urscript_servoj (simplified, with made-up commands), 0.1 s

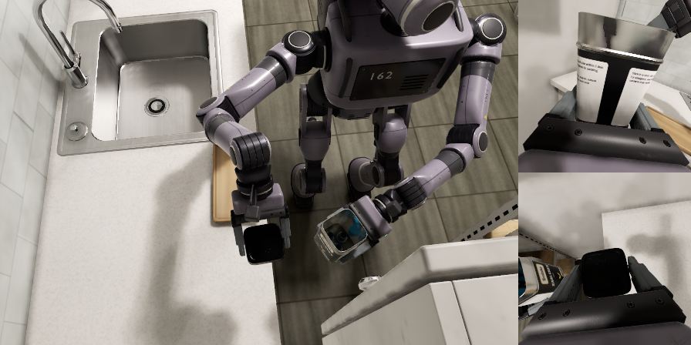R joints 91 52 -48 79 -111 96 14, 575 -400 249, 60 4 -80, 7 -100 0, 81. L joints 67 -13 -53 60 -117 28 -12, 566 -244 165, 42 -90 -12, -90 -43 6, 78. Torso joints 335. Camera 799 -415 1063, -43 2 -90, 10 99 -2
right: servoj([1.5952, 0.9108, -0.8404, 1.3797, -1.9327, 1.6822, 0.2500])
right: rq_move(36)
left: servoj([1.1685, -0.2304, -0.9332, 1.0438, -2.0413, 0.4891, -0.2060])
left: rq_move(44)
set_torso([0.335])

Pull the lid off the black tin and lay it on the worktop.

right: servoj([1.4408, 1.0156, -0.8438, 1.4749, -1.9692, 1.5579, 0.3422])
right: rq_move(63)
left: servoj([1.1683, -0.2300, -0.9332, 1.0458, -2.0440, 0.4884, -0.2035])
left: rq_move(72)
